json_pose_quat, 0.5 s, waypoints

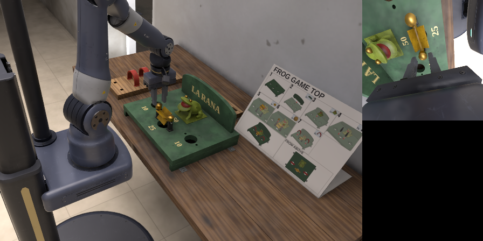R 358 83 135, 0 0 -100, -100 0 0, 31. Base. Camera -185 -812 832, 47 65 -60, 83 -55 7
{"arm": {"position": [0.358, 0.083, 0.135], "rotation": [0.000, -0.707, 0.707, 0.000], "gripper": 0.031}, "base": [0.000, 0.000, 0.000]}

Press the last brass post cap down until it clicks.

{"arm": {"position": [0.358, 0.083, 0.134], "gripper": 0.000}}
